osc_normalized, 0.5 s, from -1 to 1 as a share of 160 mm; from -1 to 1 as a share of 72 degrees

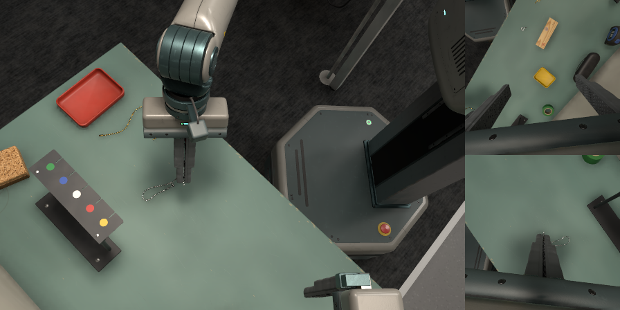R 620 226 914, -1 36 -93, 100 4 0, 2. L 463 514 1133, 0 0 -100, 0 100 0, 128. Camera 636 469 1663, -13 -35 -93, -99 2 13

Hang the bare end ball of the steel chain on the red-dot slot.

[0.227, 0.042, 0.164, 0.354, -0.061, -0.227, 1.00, 0.000, 0.000, 0.000, 0.000, 0.000, 0.000, -1.00]
